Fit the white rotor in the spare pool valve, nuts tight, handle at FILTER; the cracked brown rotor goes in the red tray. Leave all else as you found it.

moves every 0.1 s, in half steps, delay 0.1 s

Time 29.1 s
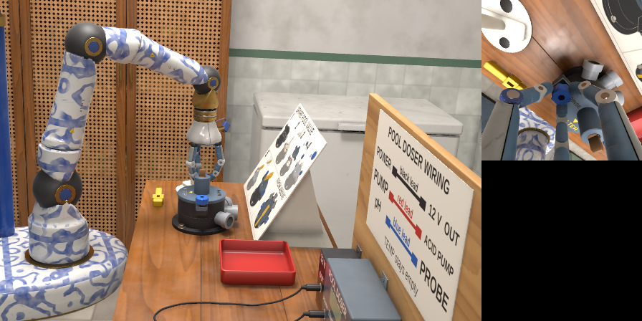C518 R483643660500600500540500408027t500477647i518510647m482510647e417555619

R500498500500426500500t500510496i488494493m512493494
R500498500500400500500i488493494
R500498500500394500500t500510496i487491493m514493493
R500498500501394498500t500512495i485490492m516492492
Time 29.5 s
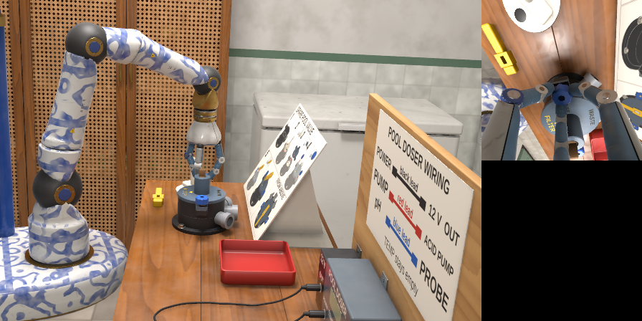C518 R483643661500600500583500444025t500479646i517511646m482509646e417555619

R500498500503394500500i484489491m517492491
R500498500500396500500
R500498500500396500500
R500498500500394500500
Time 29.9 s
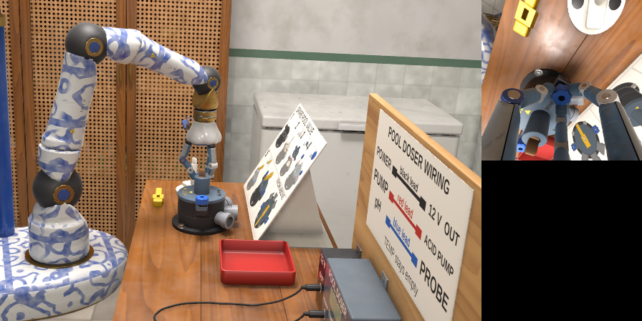C518 R483643661500600500598500521025t500479646i517510646m482509646e417555619

R500498500500394500500
R500498500500396500500
R498498499500396500500
R498498499500394500500
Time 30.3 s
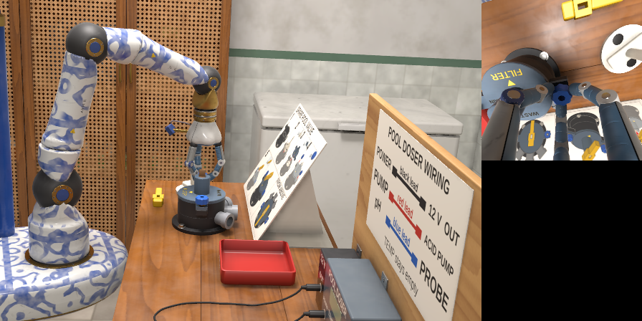C518 R483643661500600500554500584025t500479646i517510646m482509646e417555618

R500496500500394500500
R500496500502394501500
R500496500502396501500t500513495i485489491m517493492
R498494499501396498500
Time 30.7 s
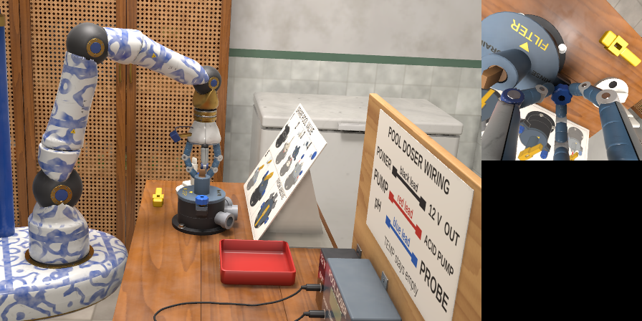C518 R483643661500600500477500597025t500479646i517510646m483510646e418555618

R498496499501394498500
R500498500500394500500
R500498500500396500500
R500498500500426500500
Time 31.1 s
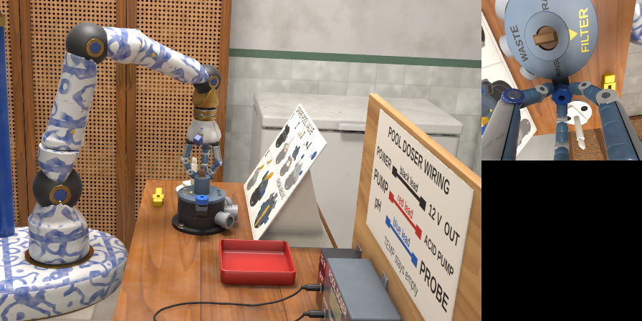C518 R483642661500600500414500551025t500479646i518509646m483510646e418555618

hold
R500500500500494500500
hold
hold
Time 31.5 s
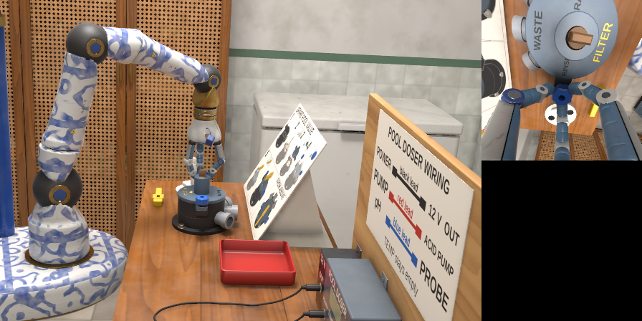C518 R483642661500600500404500530025t500479646i518509646m483510646e418555617

R500490500
R498474499
R498466499
R500466500
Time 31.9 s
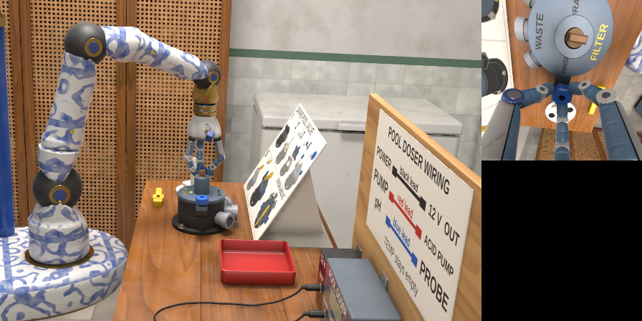C518 R482638660500600500405500530025t500479646i518509646m483511646e417555617

R489470519500502500500t500513494i483491491m515491492
R474474543500504500500
R461482564500506500500
R452490577500508500500
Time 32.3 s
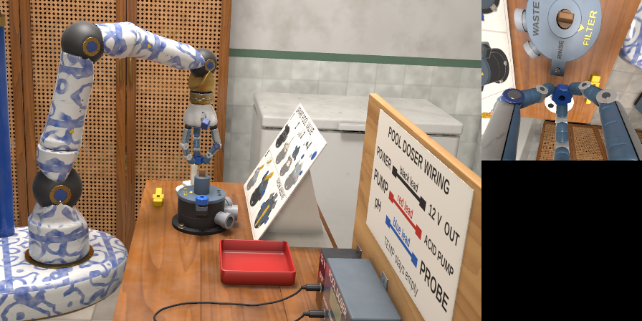C518 R479632667500600500405500532025t500479646i518510646m483510646e415554617

R447496584500508500500
R446500585502508501500
R448506585502508501500e508508533
R450512583500508500500
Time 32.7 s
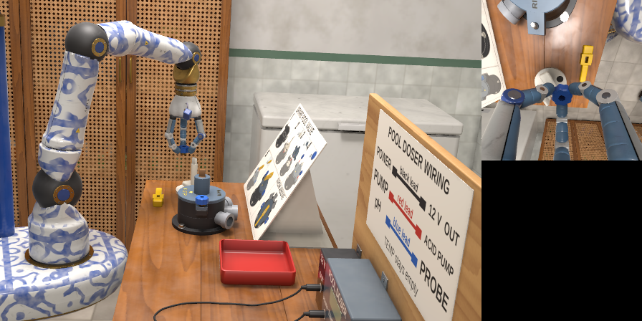C518 R467632685500600500408500538025t500479646i518510646m483510646e416555621

R448520582500508500500
R451526579502508501500
R453540576502508501500
R460554568500508500500
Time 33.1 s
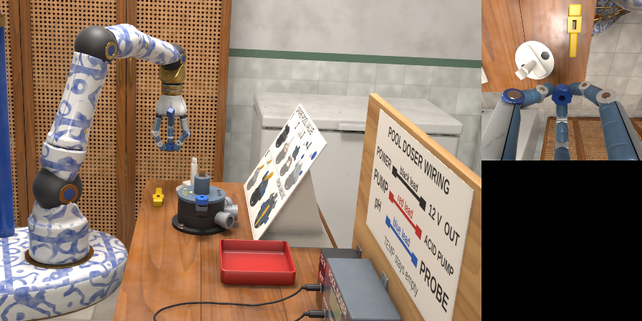C518 R456637703500600499410500544025t500479646i518510646m483510646e419558630

R470572551501508498500
R484586528503508500500
R494586510503508500500
R499576502502508501500
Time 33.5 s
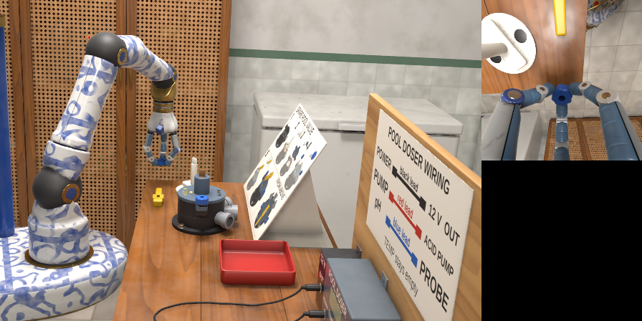C518 R450653713500600499413500549025t500479646i518510646m483510646e424562640

R500558500
R501542498t500511495i485491492m513492494
R500524497501500498500t500505498i493496497m506496498
Rt500499500i501500500m500501500
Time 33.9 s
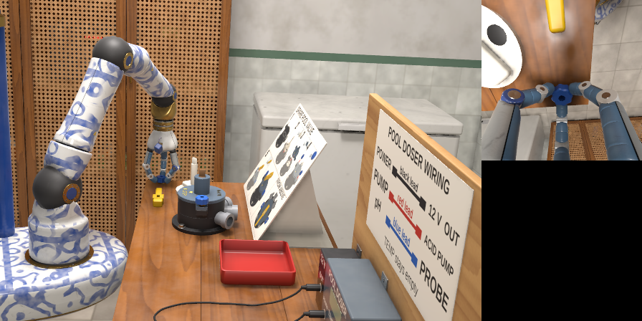C518 R450665713500600500414500551025t500479646i518510646m483510646e427565644

Ri501500500m499501500
Rt500498500i502501500
Rt500498500m498501500
Rt500496500i503502500m497502500
Rt500496500i504503500m495503500
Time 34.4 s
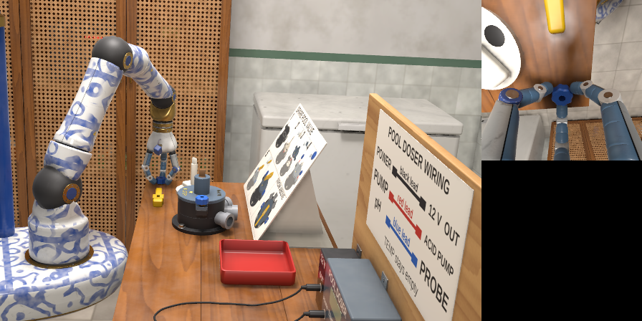C518 R450665713500600500414500551030t500476646i520511647m481512647e426565644

Rm496502500
hold
hold
hold
R500470500
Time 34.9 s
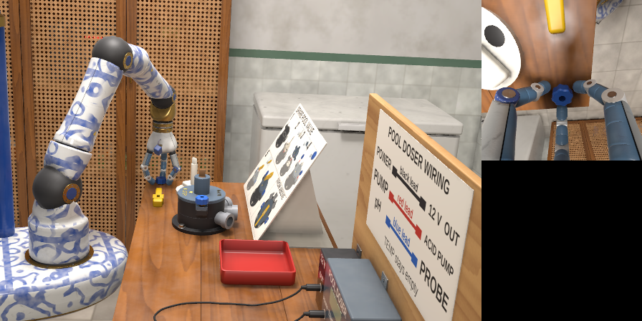C518 R450665713500600500414500551039t500473646i524514647m476514647e426565644

R500440500500506500500t500498500i501500500m499501500
R502422494500540500500
R506414487500578500500
R511418465499596502500m499500500
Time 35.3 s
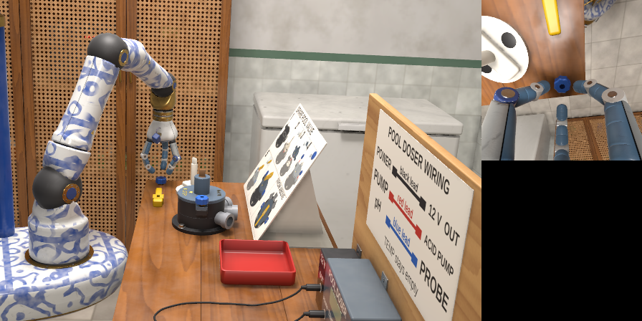C518 R450655712500600500422500562041t500471646i524514647m476514647e424562641

R518428445499600502500
R526440430499600502500
R529448423499600502500
R532456417497600500500
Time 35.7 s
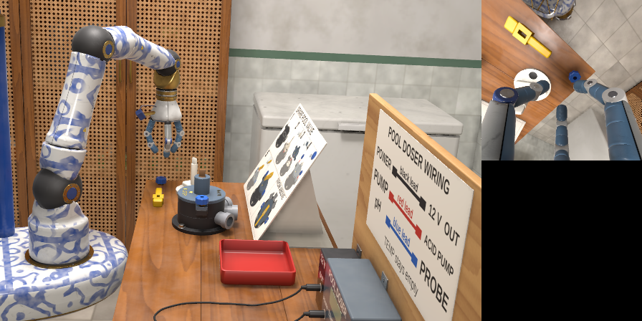C518 R454638701500600501484499599042t500471646i525514647m475514647e417557631

R532462414497602500500
R533468412499602502500
R534472411499602502500
R534474411497600500500
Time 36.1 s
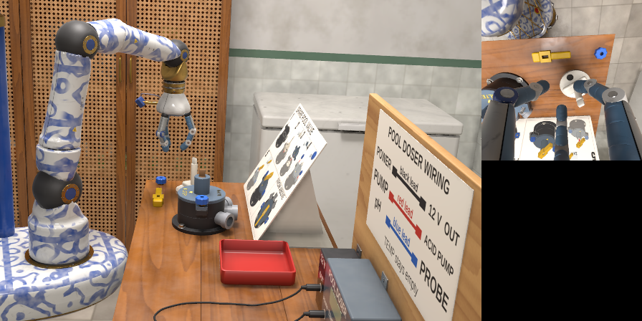C518 R461630683500600501557499582042t500471646i525514647m475514647e410554620

R533476412497600500500
R534478411497600500500
R533482410497600500500
R534484408499600502500
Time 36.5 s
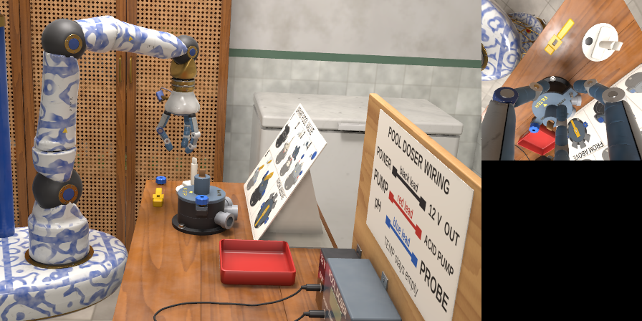C518 R469624664500600501598500519042t500471646i525514647m475514647e405553612

R536486409499600502500
R534490411497600500500
R534492411497600500500
R533496410497600500500
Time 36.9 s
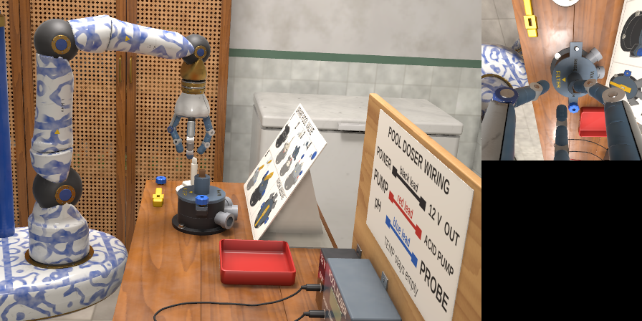C518 R476622643500600501584501445042t500471646i525514647m475514647e403553609

R534504411497600500500
R531524421498600499500
R523546436498600499500
R514566462497596500500
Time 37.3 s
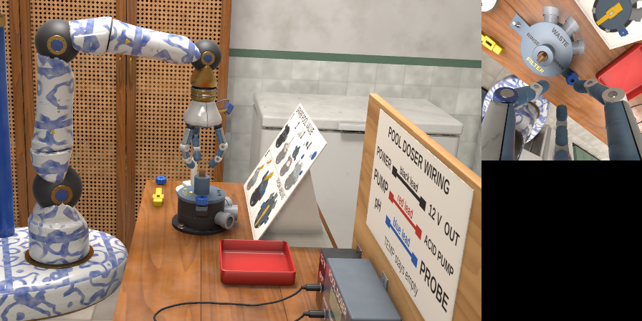C518 R484623624500600501523501403042t500471646i525514647m475514647e404553608

R506578490497584500500
R502576501498552499500
R497564503t500503500i497498500m503498500
R499538502t500505500i495497500m505497500
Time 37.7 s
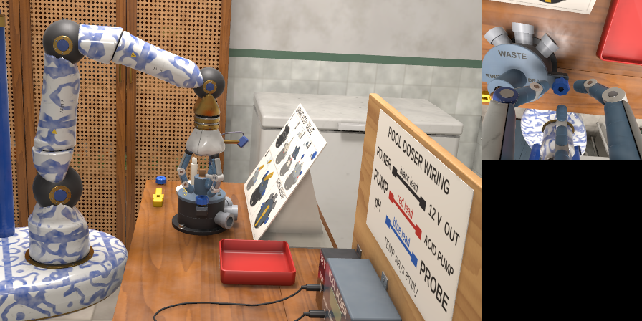C518 R485639619500600500464500407042t500471646i525514647m475514647e408553609

hold
R499500502500500500500t500505500i495497500m505497500
Rt500505500i495497500m505497500
Rt500505500i495497500m505497500
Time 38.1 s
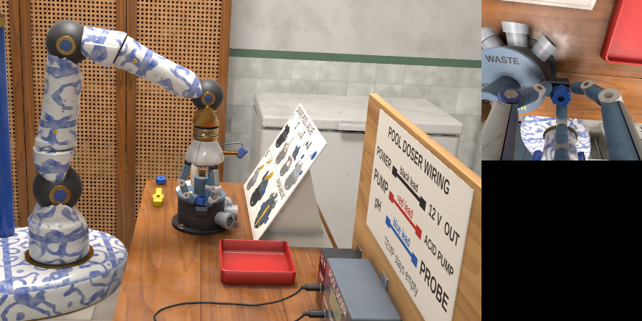C518 R485644619500600500463500407032t500476646i520511647m479512647e409553610

Rt500505500i499500499m500500499
Rt500504498i493496496m507496496
Rt500513494i482490490m519489490
Rt500520489i472484482m529483482
Rt500522488i471483480m530482480
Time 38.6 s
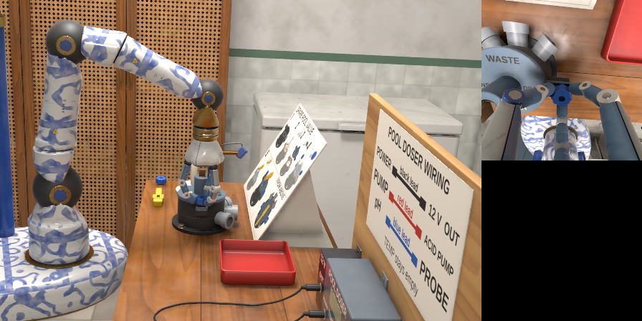C518 R485644619500600500463500407025t500480646i517510646m482511646e409553610

hold
Rm528482481
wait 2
R500498500500458500500
R500498500501416498500
R500498500501400498500
R498498499500400500500
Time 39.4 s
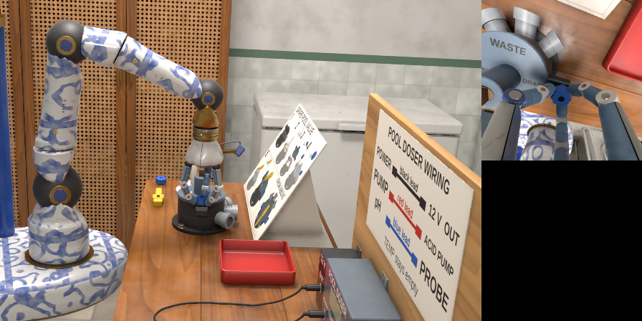C518 R485644619500600500493500400024t500481646i516510646m482510646e409553610

R498498499500400500500
R498498499500400500500
R498498499501400498500
R498498499501398498500
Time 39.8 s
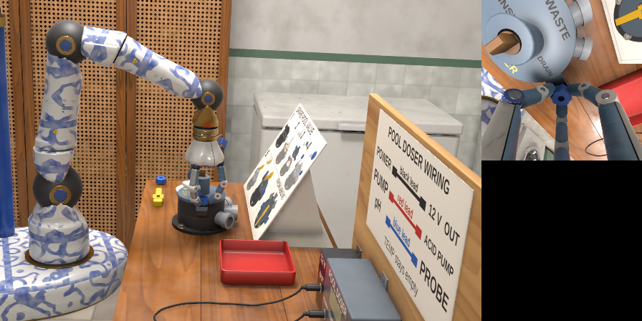C518 R485644620500600500564500423024t500480646i516510646m482510646e409553610

R498498499500398500500t500522488i473482481
R498498499500400500500
R500498497500400500500
R500498497500400500500
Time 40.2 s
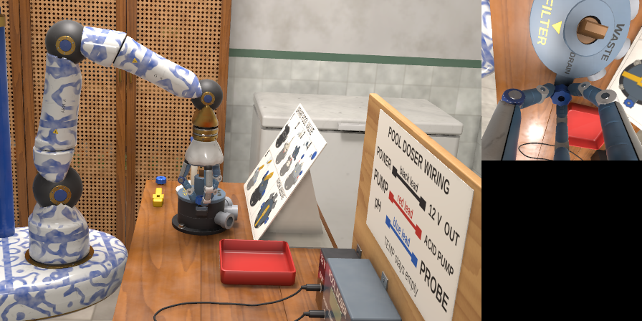C518 R485644620500600500599500489024t500480646i516510646m482510646e409553610

R501498498500398500500
R500498497501400498500
R500498497501400498500
R501498498500400500500
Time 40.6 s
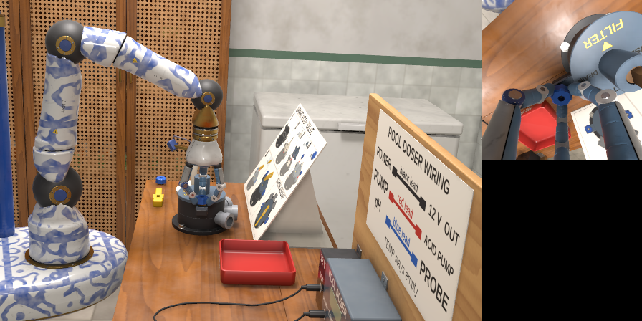C518 R485644620500600500579500561024t500480646i517510646m483511646e409553610

R501498498500400500500
R501498498500400500500
R501498498501400498500
R501498498501400498500
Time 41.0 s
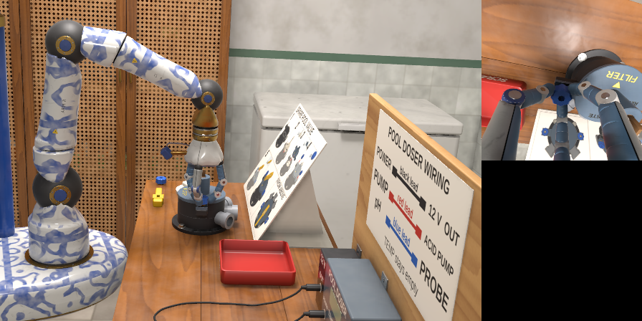C518 R485644620500600500516500599024t500480646i517510646m483511646e409553610

R501498498500400497500
R501498498498400499500
R501498498500400500500
R501498498500400500500t500517491i479486486m521486487
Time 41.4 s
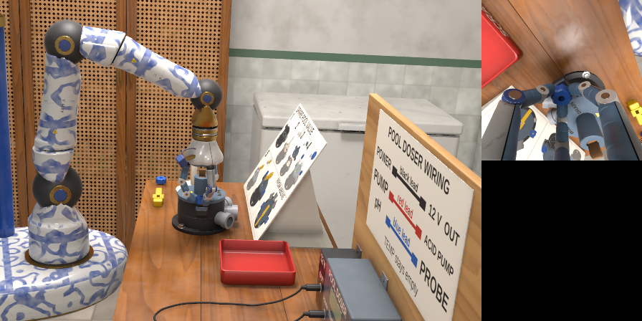C518 R485644619500600500444500583024t500481646i517510646m483511646e409553610

R500498500501398498500t500506498i492495497m508495497
R500498500501406498500t500499500i501500500m500501500
R502498501500442500500t500499500m499501500
R502500501500480500500t500498499i502501499m499501499
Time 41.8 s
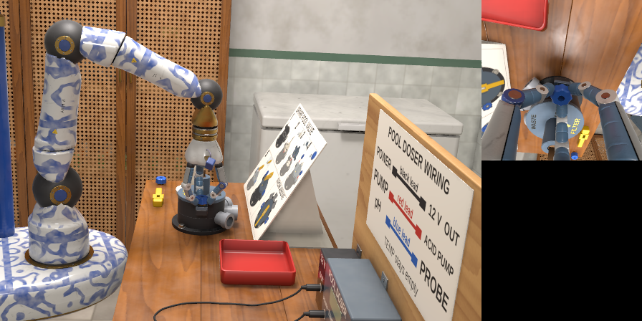C518 R485643619500600500403500522026t500479646i517510647m481511647e408553610

Rt500498499m499501499
Rt500495500i504502500m496502500
Ri505502500
R500500500500508500500
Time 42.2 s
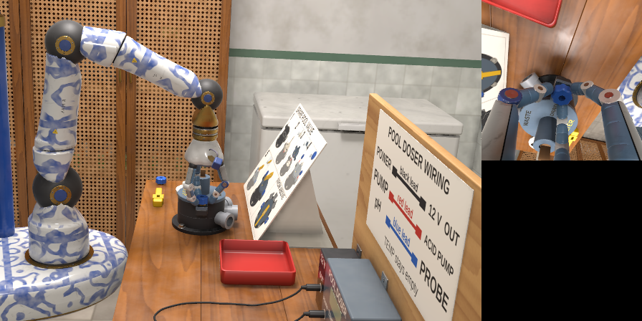C518 R485643619500600500401500514031t500476646i520512646m480513646e409553610

R500500500500546500500i502501500
R500500500500586500500m499500500
R498498499499604502500
R498498499499608502500
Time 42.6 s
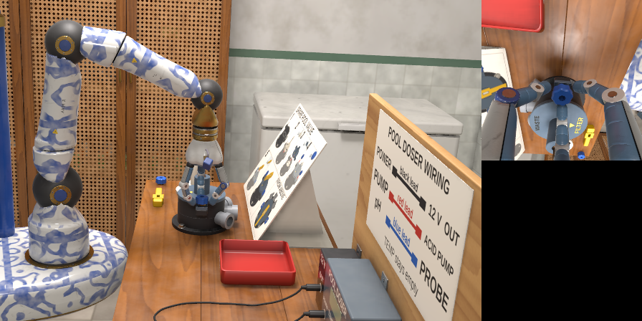C518 R485643620500600500411500546038t500473646i524514646m477514647e408553610

R500500500500608500500
R502500501500608500500
R500500500502610501500
R500500500502608501500
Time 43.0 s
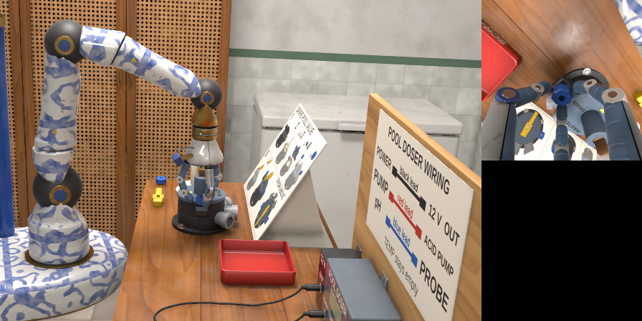C518 R485643619501600500473500596038t500473646i524514647m477514647e408553610

R500500500499608502500
R500500500499608502500
R500500500500608500500
R500498500500608500500
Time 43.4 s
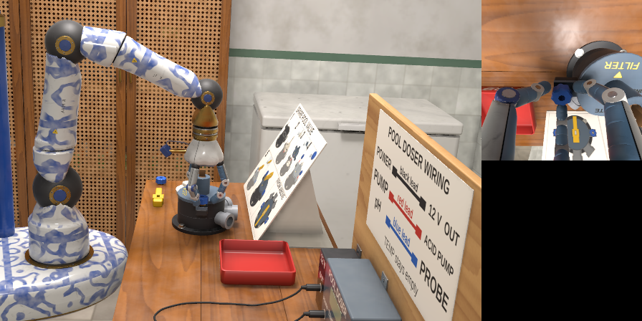C518 R485643619500600500552500585038t500473646i524514647m477514647e409553610

R500500500502608501500
R500500500502608501500
R500500500499610502500
R500500500499608502500
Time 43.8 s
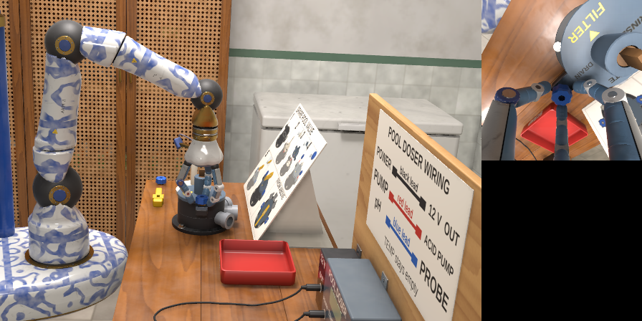C518 R485643619500600500598500519038t500473646i524514647m477514647e408553610

R500500500500608500500
R500498500500608500500
R500498500500608500500
R500500500500608500500
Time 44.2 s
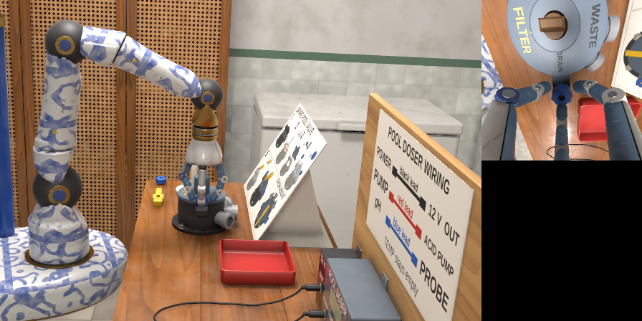C518 R485643619500600500581500442038t500473646i524514647m477514647e409553610

R500500500500608500500
R500500500500608500500
R500500500499610502500
R498500499499608502500
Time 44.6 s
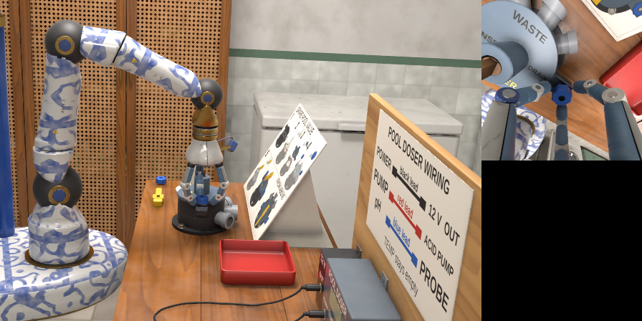C518 R485643620500600500512500401038t500473646i524514647m477514647e408553610

R500500500500608500500
R500498500500608500500t500502500i498499500m502498500
R500498500500608500500t500504500i496497500m504497500
R500500500500602500500
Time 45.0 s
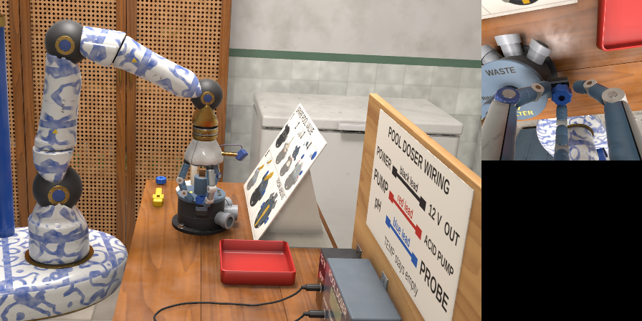C518 R485643619500600500436500423038t500474646i524514647m477513647e409553610

R500500500500564500500t500504500i496497500m505498500
Rt500504501i496498500m505498500
Ri496498500m502499500
Rt500499500i498499500m500500499
